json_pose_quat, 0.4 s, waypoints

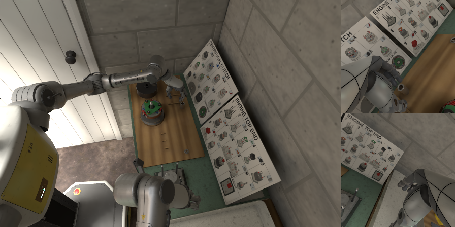R 554 -96 310, 0 0 -100, 100 0 0, 104, tips 9 -10 133, 25 112 135, 7 113 135, -11 113 131. L 612 492 111, -1 -2 -100, -96 27 0, 41, tips 14 -21 134, 25 -79 135, 7 -78 135, -11 -44 71. Base. Camera 511 -262 1041, 6 57 -82, 100 -7 2
{"right": {"position": [0.554, -0.096, 0.310], "rotation": [0.001, 0.707, 0.707, -0.002], "gripper": 0.104, "thumb": [0.009, -0.010, 0.133], "index": [0.025, 0.112, 0.135], "middle": [0.007, 0.113, 0.135], "ring": [-0.011, 0.113, 0.131]}, "left": {"position": [0.612, 0.492, 0.111], "rotation": [0.009, 0.605, -0.796, 0.006], "gripper": 0.041, "thumb": [0.014, -0.021, 0.134], "index": [0.025, -0.079, 0.135], "middle": [0.007, -0.078, 0.135], "ring": [-0.011, -0.044, 0.071]}, "base": [0.000, 0.000, 0.000]}

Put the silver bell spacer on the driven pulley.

{"right": {"position": [0.553, -0.096, 0.311], "rotation": [0.000, 0.707, 0.707, -0.001]}, "left": {"position": [0.656, 0.494, 0.086], "rotation": [0.003, 0.595, -0.804, 0.000], "gripper": 0.036, "thumb": [0.014, -0.023, 0.134], "index": [0.025, -0.078, 0.135], "middle": [0.007, -0.077, 0.135], "ring": [-0.010, -0.044, 0.071]}}
